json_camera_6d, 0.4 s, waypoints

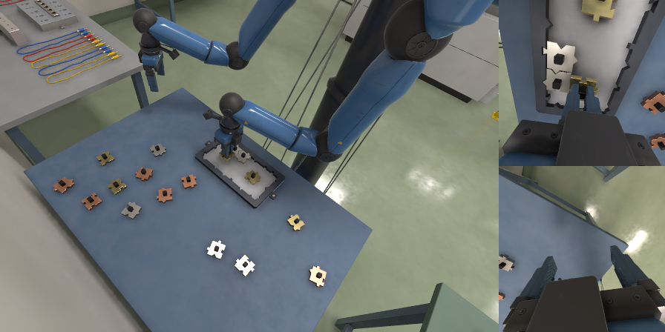R -362 -340 995, -12 57 81, 4 -82 58, 94. L -82 -57 934, -13 56 82, -65 57 -49, 13. Base. Camera 791, 12 -57 -81
{"right": {"position": [-0.362, -0.340, 0.995], "rotation": [-0.992, -0.102, -0.073, 0.041, -0.817, 0.576], "gripper": 0.094}, "left": {"position": [-0.082, -0.057, 0.934], "rotation": [0.745, 0.601, -0.289, -0.655, 0.573, -0.494], "gripper": 0.013}, "base": [0.000, 0.000, 0.000]}

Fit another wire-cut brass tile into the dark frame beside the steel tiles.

{"right": {"position": [-0.362, -0.340, 0.995], "rotation": [-0.992, -0.102, -0.073, 0.041, -0.817, 0.576], "gripper": 0.094}, "left": {"position": [-0.082, -0.051, 0.942], "rotation": [0.744, 0.602, -0.290, -0.655, 0.572, -0.494], "gripper": 0.000}, "base": [0.000, 0.000, 0.000]}
